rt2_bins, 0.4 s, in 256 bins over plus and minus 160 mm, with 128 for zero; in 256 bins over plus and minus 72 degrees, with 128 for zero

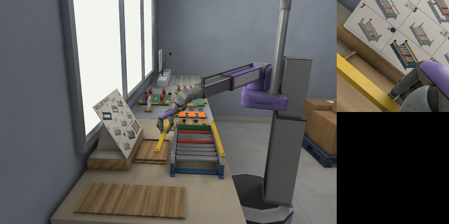R 533 630 118, -1 9 -100, 96 29 2, 15, tips 16 35 121, 20 65 123, 4 64 122, -12 62 120, -27 63 108. Base. Camera 119 1876 633, 29 -91 -29, -95 -31 1

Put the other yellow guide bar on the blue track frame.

0 88 129 149 127 126 132 254 127 127 128 128 128 128 128 128 128 128 128 128 128 128 128 128 128 128
